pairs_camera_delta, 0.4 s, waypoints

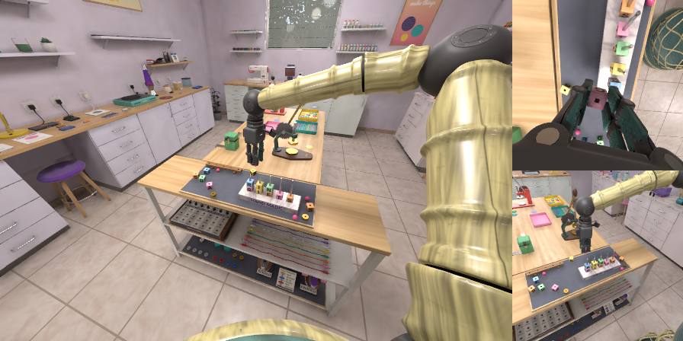R -4 -53 740, 0 81 59, -52 50 -69, 27. Base. Head -12 36. Camera 578, 0 -81 -59

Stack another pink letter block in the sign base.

position x=+94 y=+41 z=-77 rotation rx=-0.5 ry=-7.6 rz=-5.9 grip=-27 | base forward=+0 left=+0 turn_left=+0.0
